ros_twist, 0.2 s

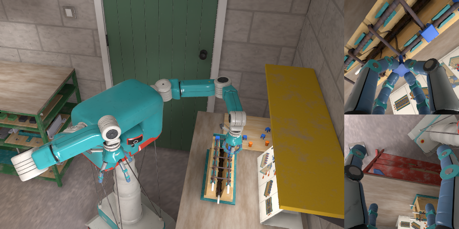R 322 -266 369, 0 1 -100, 0 100 1, 126, tips 0 -73 123, 72 0 123, 0 72 123, -72 0 123. L 504 290 186, 0 0 -100, -55 84 0, 17, tips 0 15 122, 15 0 123, 0 -15 123, -15 0 122. Base. Camera 1027 -716 1287, -53 58 -62, 73 69 1

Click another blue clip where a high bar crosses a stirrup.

right_twist: {linear: {x: 0.000, y: 0.000, z: 0.000}, angular: {x: 0.00, y: 0.00, z: 0.00}}
right_gripper: {position: 0.126}
right_thumb: {thumb_x: 0.000, thumb_y: 0.000, thumb_z: 0.000}
right_index: {index_x: 0.000, index_y: 0.000, index_z: 0.000}
right_middle: {middle_x: 0.000, middle_y: 0.000, middle_z: 0.000}
right_ring: {ring_x: 0.000, ring_y: 0.000, ring_z: 0.000}
left_twist: {linear: {x: -0.004, y: 0.003, z: -0.025}, angular: {x: 0.08, y: -0.09, z: 0.01}}
left_gripper: {position: 0.002}
left_thumb: {thumb_x: 0.000, thumb_y: -0.005, thumb_z: -0.001}
left_index: {index_x: -0.001, index_y: 0.005, index_z: 0.002}
left_middle: {middle_x: 0.000, middle_y: 0.000, middle_z: 0.000}
left_ring: {ring_x: -0.004, ring_y: 0.005, ring_z: 0.007}
cmd_vel: {linear: {x: 0.000, y: 0.000}, angular: {z: 0.00}}
